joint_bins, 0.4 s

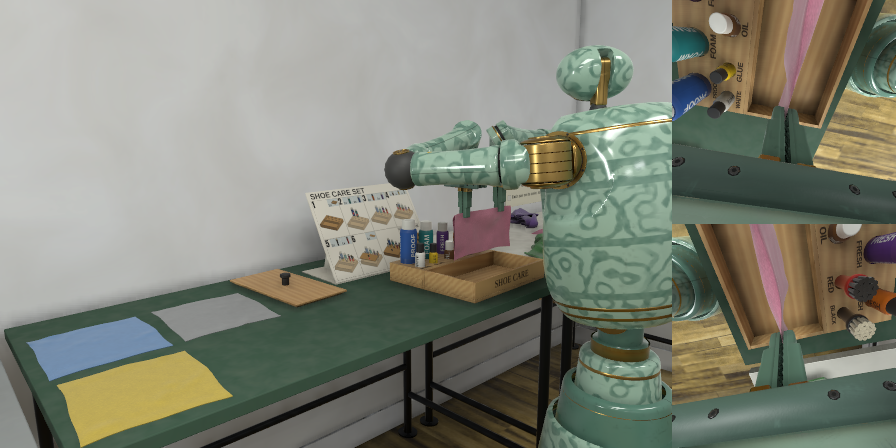R joints 100 30 -83 118 134 -119 39, 398 -85 215, 0 0 -100, 100 -1 0, 2. L joints 94 26 -76 116 137 -129 45, 401 74 217, 1 0 -100, -100 1 -1, 2. Torso joints 300. Base. Camera -515 1289 466, 76 -62 -18, -64 -77 -3

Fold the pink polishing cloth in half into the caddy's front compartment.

127 128 128 126 127 128 126 0 126 128 128 126 126 128 126 0 128 128 128 128
